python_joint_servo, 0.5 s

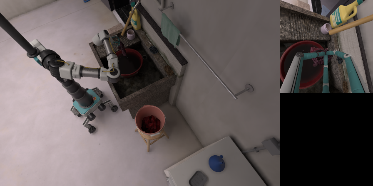R joints 67 50 -68 119 -138 76 -62, 608 -121 1011, 67 10 -73, 48 -80 34, 2, tips 0 -11 196, 8 1 200, -4 -1 199. Torso joints 416. Base. Camera 26 -1129 2230, 25 35 -90, 70 -71 -9
arm.servo_j([1.173, 0.872, -1.189, 2.071, -2.404, 1.330, -1.086])
arm.gripper.move(0.002)
arm.move_thumb(0.000, -0.011, 0.196)
arm.move_index(0.008, 0.001, 0.200)
arm.move_middle(-0.004, -0.001, 0.199)
torso.move(0.416)
base.move(0.000, 0.000, 0.000)

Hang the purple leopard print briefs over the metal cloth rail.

arm.servo_j([1.186, 0.628, -1.238, 2.077, -2.433, 1.429, -1.068])
arm.gripper.move(0.068)
arm.move_thumb(0.000, 0.021, 0.181)
arm.move_index(-0.043, -0.025, 0.166)
arm.move_middle(0.045, -0.025, 0.165)
